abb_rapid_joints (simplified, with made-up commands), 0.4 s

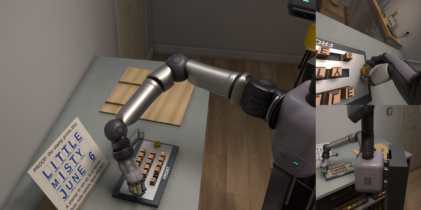R joints 104 79 57 93 -49 -62 -84, 427 -303 35, 0 -1 -100, 17 99 -1, 19, tips 12 25 104, 20 57 105, 4 56 105, -8 34 50. Torso joints 790. Base. Camera 857 315 935, -51 -61 -61, -77 64 0
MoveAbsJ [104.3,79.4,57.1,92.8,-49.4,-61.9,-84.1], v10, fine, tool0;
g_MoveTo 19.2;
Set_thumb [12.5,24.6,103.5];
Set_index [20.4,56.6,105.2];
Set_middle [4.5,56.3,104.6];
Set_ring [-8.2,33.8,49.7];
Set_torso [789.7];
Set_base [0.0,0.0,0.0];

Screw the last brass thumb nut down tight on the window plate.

MoveAbsJ [108.2,94.9,55.5,115.1,-89.9,-39.6,-14.1], v300, fine, tool0;
g_MoveTo 4.6;
Set_thumb [14.1,33.6,101.0];
Set_index [19.1,48.7,103.2];
Set_middle [4.4,49.6,102.1];
Set_ring [-8.2,34.3,47.9];
Set_base [-0.1,-0.2,0.0];
